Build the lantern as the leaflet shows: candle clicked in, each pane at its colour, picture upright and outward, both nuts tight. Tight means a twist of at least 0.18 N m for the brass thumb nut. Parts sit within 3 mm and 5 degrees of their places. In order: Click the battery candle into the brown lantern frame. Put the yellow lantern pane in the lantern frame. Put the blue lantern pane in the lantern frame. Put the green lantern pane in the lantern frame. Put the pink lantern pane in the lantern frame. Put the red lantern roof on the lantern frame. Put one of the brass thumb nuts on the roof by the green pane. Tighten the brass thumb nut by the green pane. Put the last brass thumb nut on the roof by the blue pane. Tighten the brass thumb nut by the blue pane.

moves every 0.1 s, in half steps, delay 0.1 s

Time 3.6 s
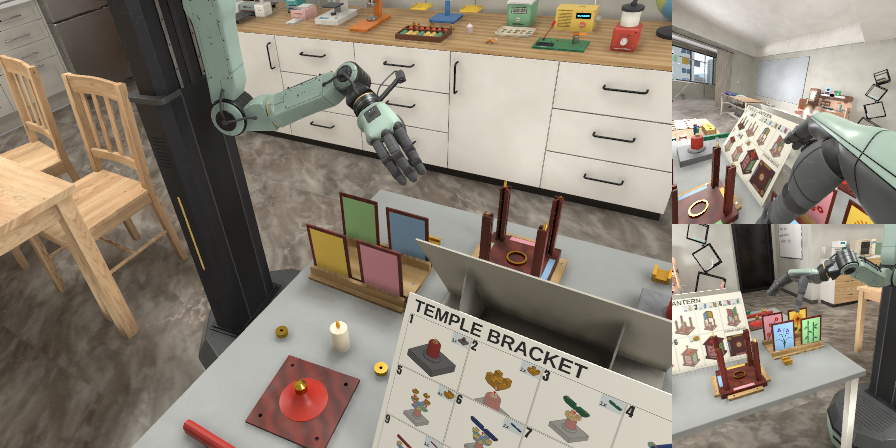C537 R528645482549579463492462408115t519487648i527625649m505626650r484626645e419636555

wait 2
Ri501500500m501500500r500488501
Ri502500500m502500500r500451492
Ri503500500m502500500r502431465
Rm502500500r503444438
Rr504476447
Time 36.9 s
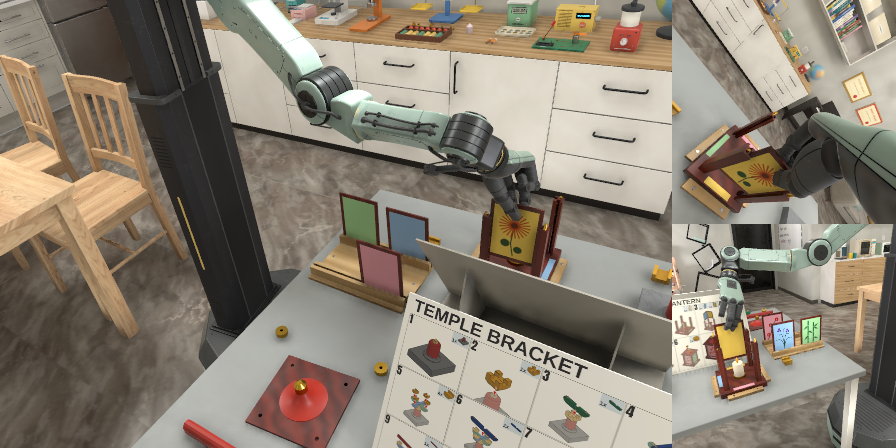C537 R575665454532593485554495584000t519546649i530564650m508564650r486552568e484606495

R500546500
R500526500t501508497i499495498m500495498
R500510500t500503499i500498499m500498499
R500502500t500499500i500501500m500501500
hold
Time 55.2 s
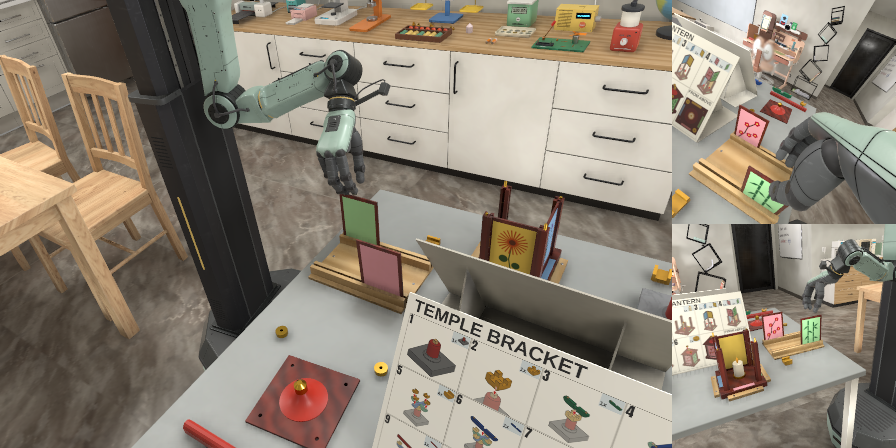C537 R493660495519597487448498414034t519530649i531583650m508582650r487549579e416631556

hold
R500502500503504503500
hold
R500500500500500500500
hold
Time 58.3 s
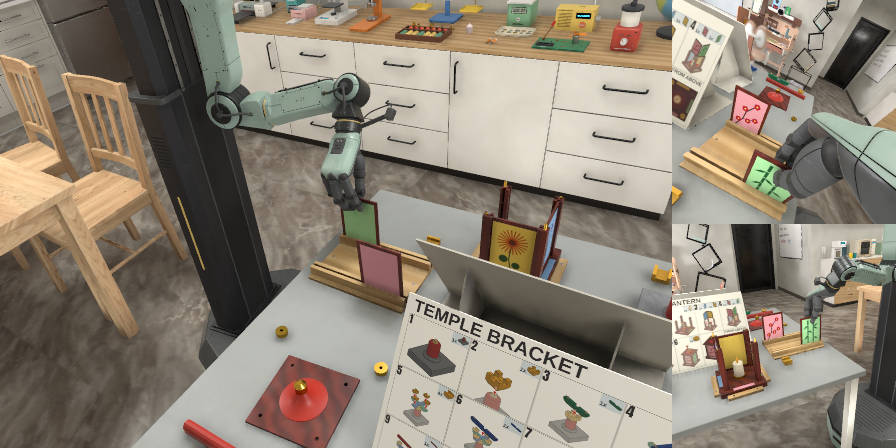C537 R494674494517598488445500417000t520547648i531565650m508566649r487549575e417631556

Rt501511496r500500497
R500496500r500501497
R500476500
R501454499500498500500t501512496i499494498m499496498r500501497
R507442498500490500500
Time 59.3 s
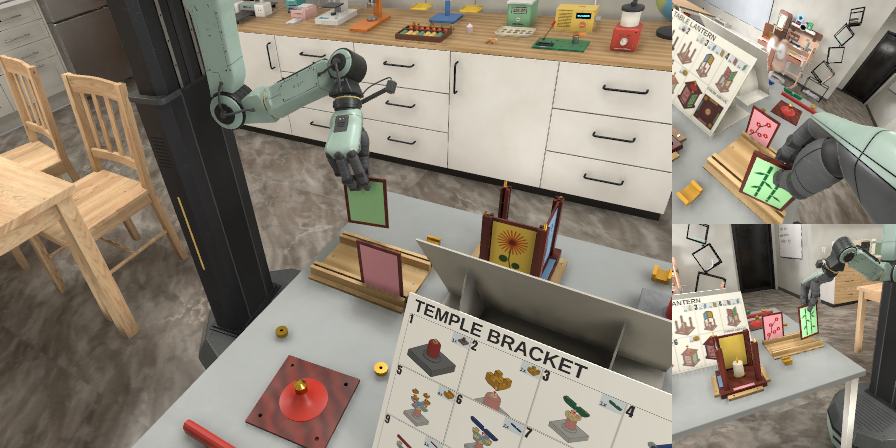C537 R502657492519598493467500406000t520546648i531564650m508565650r487551567e422631554

R566464482497462500500
R567462481497464500500
R571460479499464499500
R573460478500462500500
R574460476500462500500
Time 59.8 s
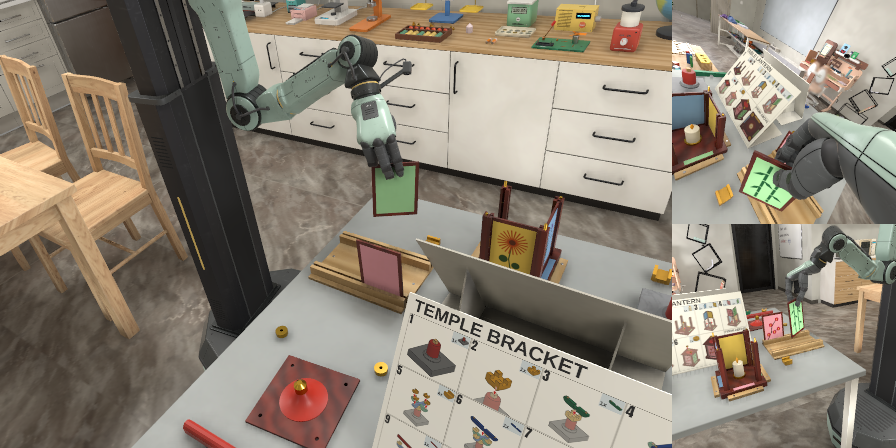C537 R521647487520598499502498400000t520546648i531564650m508565650r487551567e436631548

R576458477499464499500
R576458477500464497500
R576460477501464499500
R576460477500462497500
R577462479500462497500
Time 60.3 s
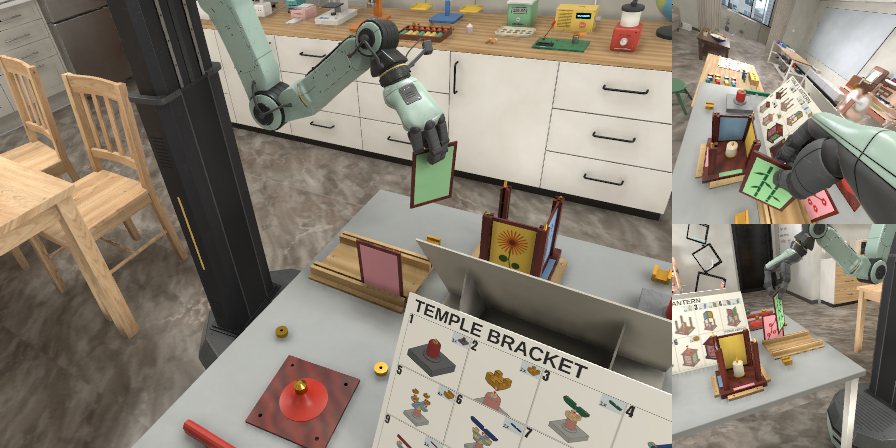C537 R544635480519598507541498409000t520546648i531564650m508565650r487551567e454626537

R577468479500464497500
R573472480499464499500
R569478482500464497500
R566484485498464496500
R553492487498464496500
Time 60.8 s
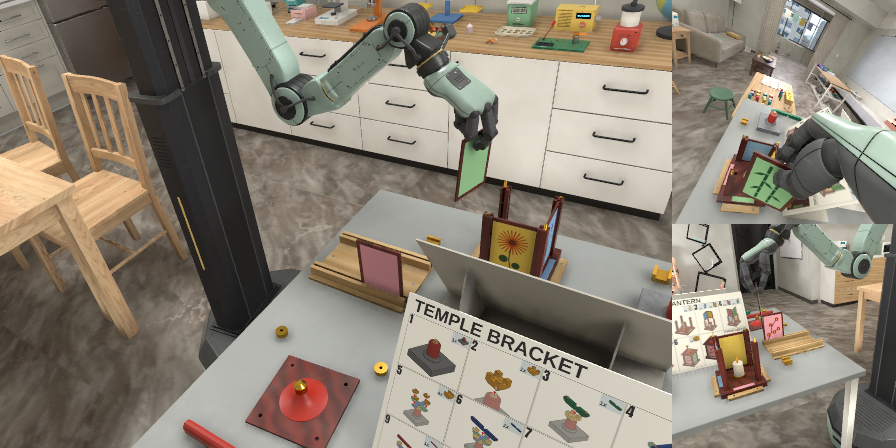C537 R562628475516598512568498426000t520546648i531564650m508565650r487551567e469618526

R542498490500468497500
R527504495500476497500
R513506498501484496500
R503506500
R500502500500498500500
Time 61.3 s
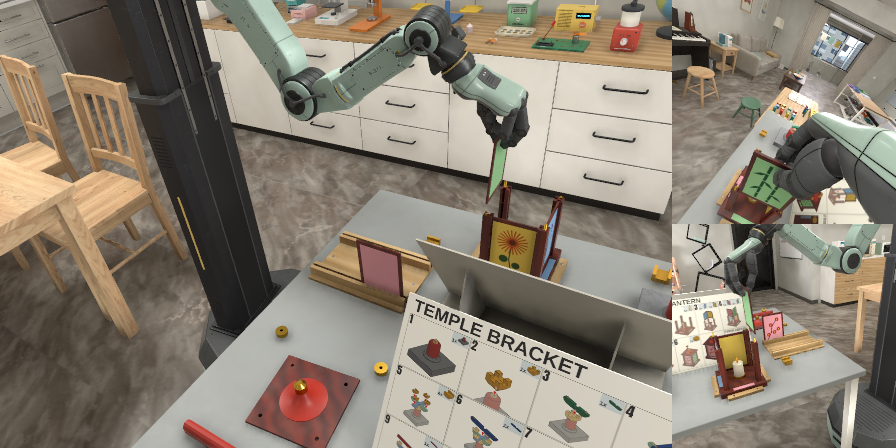C537 R571628473515598515583496444000t520546648i531564650m508565650r487551567e472615521

R499502501500498500500
hold
hold
hold
R499508499500504497500
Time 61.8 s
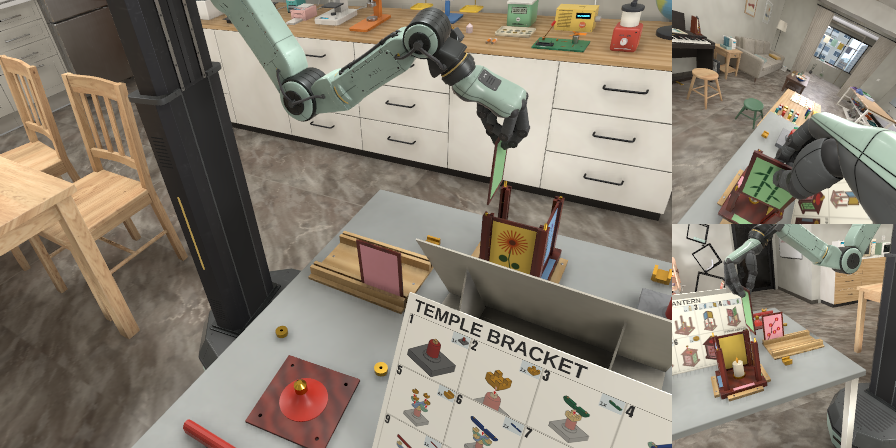C537 R571628473515598515584496445000t520546648i531564650m508565650r487551567e472615521

R499516499500506494500
R497516500500506494500
R499512499
R500508500500502497500
R500506500500502497500
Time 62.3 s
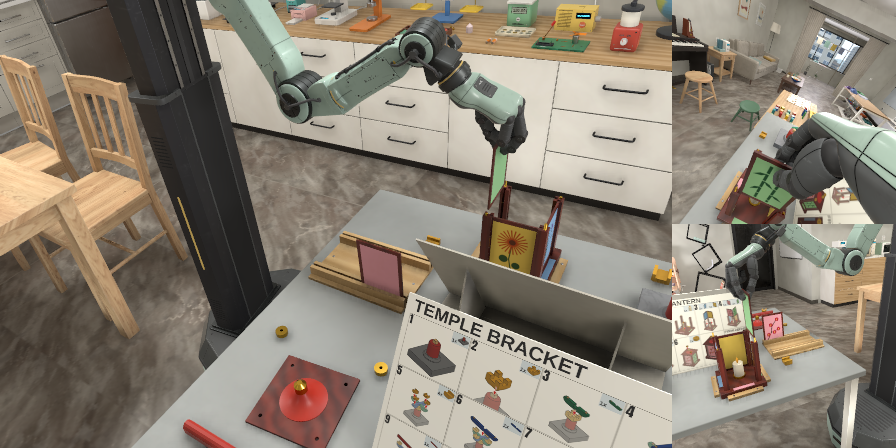C537 R571632473519597514581493442000t520546648i531564650m508565650r487551567e469617523

hold
hold
hold
R500502500
R499506499500502500500
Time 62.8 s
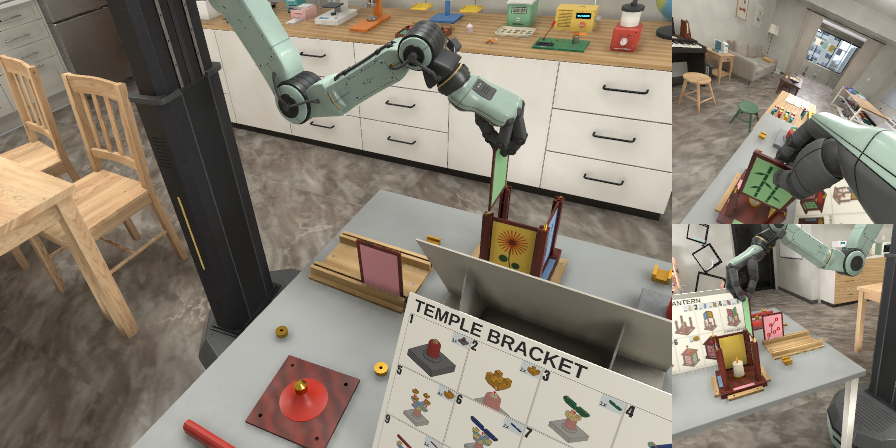C537 R571632473520597514581492441000t520546648i531564650m508565650r487551567e468617523

R499508499
R500510500
R500510500
R500510500
R500508500
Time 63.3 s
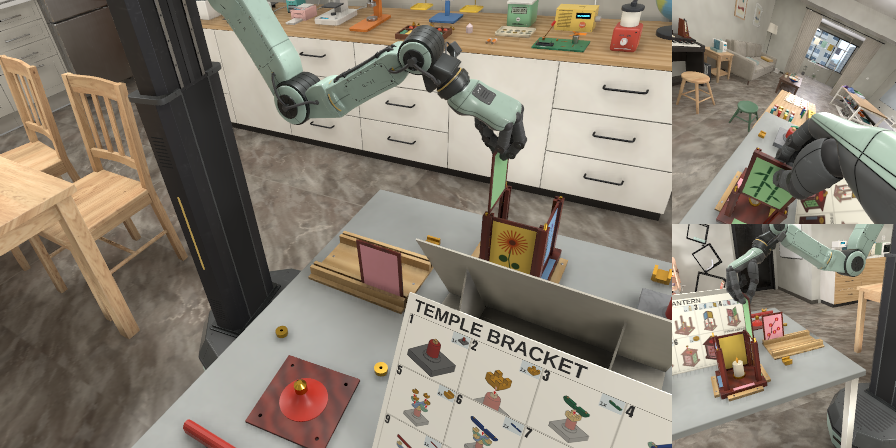C537 R571635473520597514580492441000t520546648i531564650m508565650r487551567e467618524

R500508500
R500506500
hold
hold
R500522500
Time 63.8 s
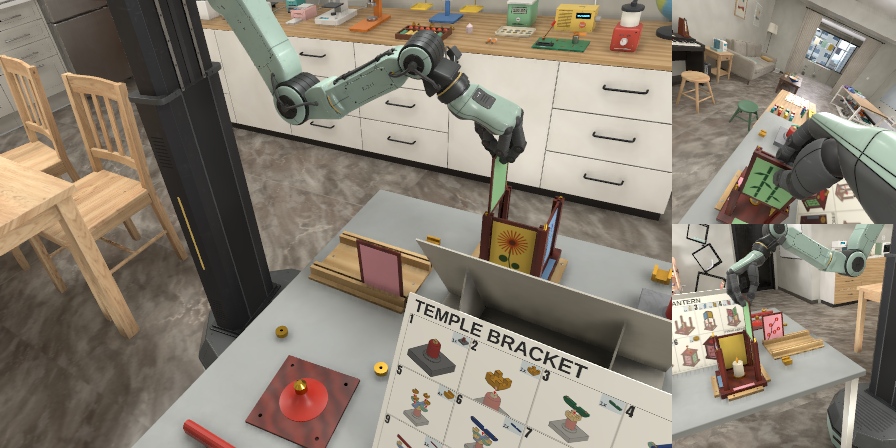C537 R571636473520597514580492441000t520546648i531564650m508565650r487551567e467618524

R500548500
R499568501
R499578501
R500584500
R500584500
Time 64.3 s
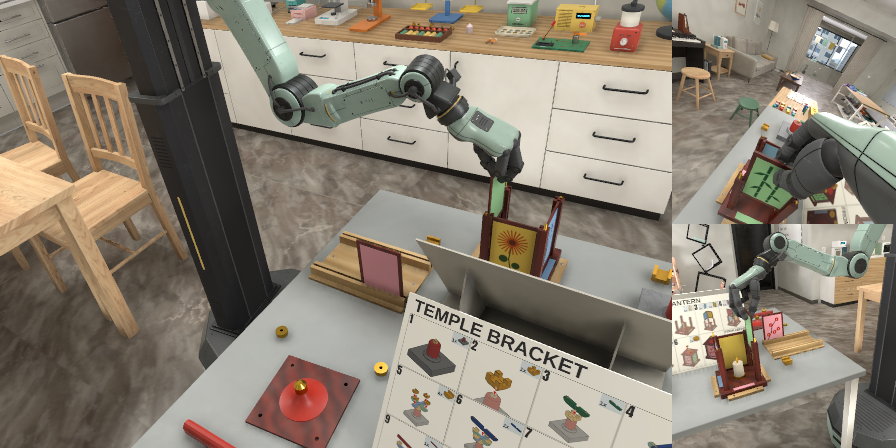C537 R571655473520597514580492441000t520546648i531564650m508565650r487551567e463621527

R500576500
R499566501
R499546501
R499528501t502509497i499496498r500501500
R500512500t501503499i500499499m500499499r500501500
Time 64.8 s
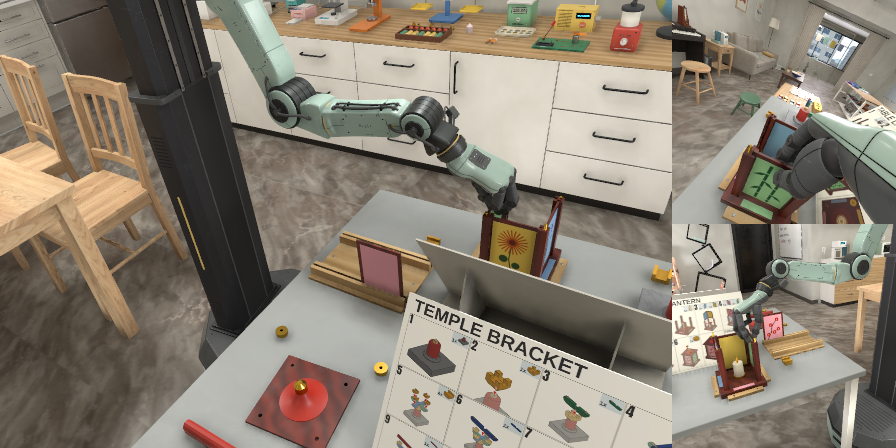C537 R571671473520597514580492441000t520546648i531564650m508565650r487551567e461622528

R500502500t500499500i500501500m500501500r500499500
Rr500499500
Rt500499500m500501500
Rt500499500i500501500m500501500
Rt500497500i500503500m500503500
Rt500493500i500508500m500506500r500499504
Rt500494500i500508500m500506500r500499506
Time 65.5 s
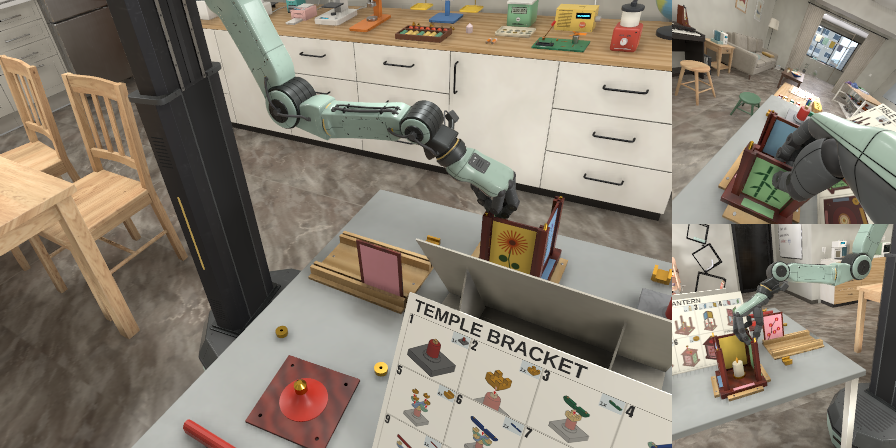C537 R571671473520597514580492441007t520543648i531568650m508569650r487551567e461622528

Rt500497500i500505500r500498508
Rr500499507
Rr500499505
Rr500500503
Rr500500502
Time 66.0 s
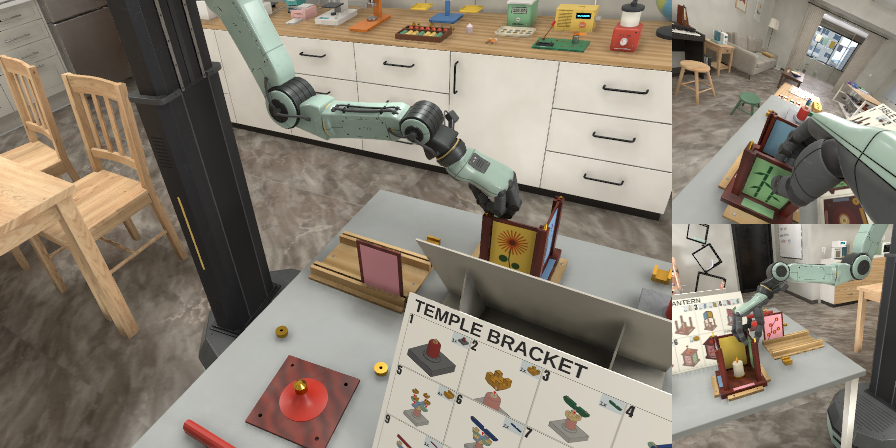C537 R571671473520597514580492441017t520538648i531574650m508574650r487548579e461622528

hold
hold
R500476500
R499452501499498501500t500498500i500502500m500502500
R496448502489490500500t500495500i500505500m500506500
R489456503482480499500t500492500i500508500m500508500
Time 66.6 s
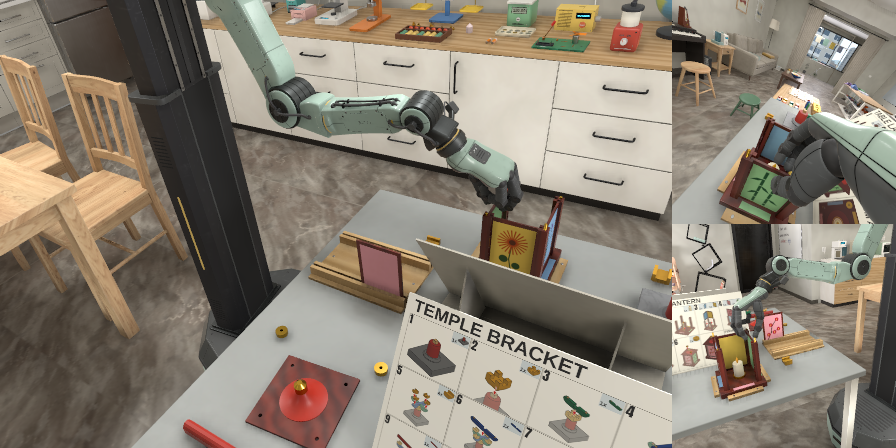C537 R570662473520598509583488446024t520535648i531578650m508578650r487548580e461622529

R480468504479474499500
R476478502479470499500
R472486501480470501500
R466488498480470501500
R460490499480468501500
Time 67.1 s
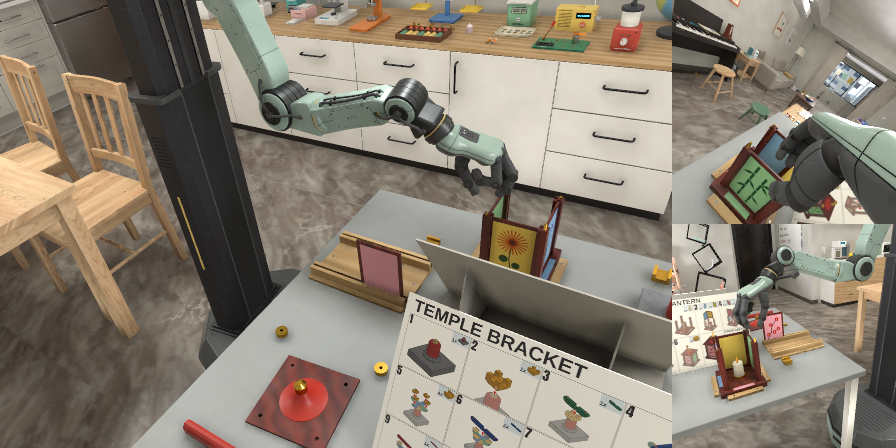C537 R562656473519598494595480475034t519530648i531583650m508582650r487548580e455624531

R457492499482468499500
R455492499483468501500
R450494495483468501500
R447496492483468501500
R445498492485468502500
